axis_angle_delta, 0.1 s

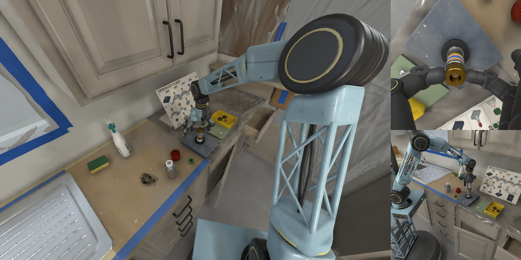R 626 290 1045, 0 0 -100, -22 98 0, 26, tips 0 -26 157, 30 95 176, 0 23 160, -30 102 173. Base. Head 10 44. Camera 20 217 1640, 71 12 -70, 17 -99 0

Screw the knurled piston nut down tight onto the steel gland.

position: 0.3 0.0 0.0; rotation: 0.00 0.00 -1.00 25.0; gripper: 1.1; thumb: 0.0 0.6 -0.3; index: 0.0 0.0 0.0; middle: 0.0 -1.3 -0.5; ring: 0.0 -0.5 0.3
base: 0.0 0.0 0.0
